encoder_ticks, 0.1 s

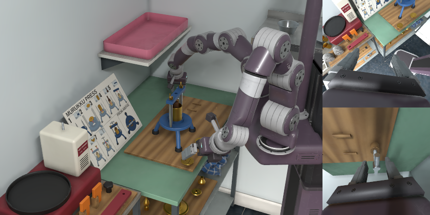R joints 53 66 33 37 -35 34 79, 343 -690 99, -10 -40 -91, 97 -25 0, 50. L joints 45 1 27 128 60 51 8, 327 241 350, 40 -55 -73, -91 -31 -27, 94. Torso joints 842. Base. Camera 472 1498 1269, -2 -86 -50, -100 2 0
2656,2798,2422,2464,1645,2431,2946,50,2557,2059,2357,3504,2728,2630,2138,94,842,0,0,2048

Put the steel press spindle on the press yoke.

2656,2798,2422,2464,1645,2431,2946,10,2557,2059,2357,3504,2728,2630,2138,94,842,0,0,2048
